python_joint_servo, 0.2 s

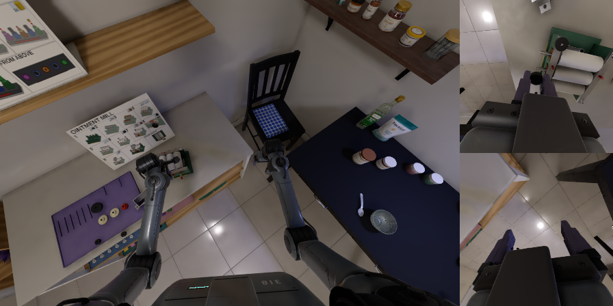R joints 6 -1 -5 86 0 -92 5, 468 -208 97, 0 0 -100, 0 -100 0, 94. L joints -2 7 -4 103 33 -103 78, 407 300 146, -1 1 -100, 96 27 -1, 25. Torso joints 614. Base. Camera 216 -3 921, 36 -2 -93, -6 -100 0
right.servo_j([0.109, -0.009, -0.089, 1.502, -0.004, -1.611, 0.093])
right.gripper.move(0.094)
left.servo_j([-0.034, 0.131, -0.075, 1.791, 0.579, -1.797, 1.355])
left.gripper.move(0.025)
torso.move(0.614)
base.move(0.000, 0.000, 0.000)

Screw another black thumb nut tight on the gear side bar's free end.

right.servo_j([0.109, -0.010, -0.088, 1.502, -0.004, -1.611, 0.093])
left.servo_j([0.075, 0.118, -0.196, 1.689, 0.668, -1.791, 1.593])
left.gripper.move(0.000)
